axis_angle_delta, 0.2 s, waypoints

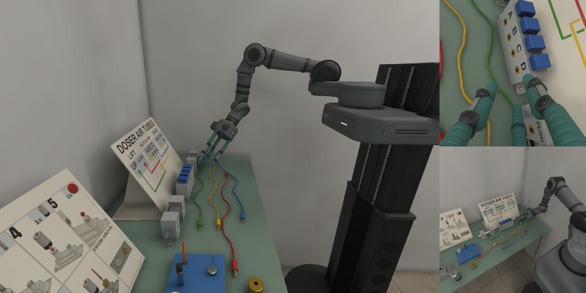R 620 -96 93, 52 45 -72, 59 42 69, 43. Base. Camera 540 780 477, 2 -94 -34, -100 -2 1

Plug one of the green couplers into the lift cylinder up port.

position: -0.1 5.7 0.0; rotation: -0.02 -0.05 1.00 10.0
base: 0.0 0.0 0.0
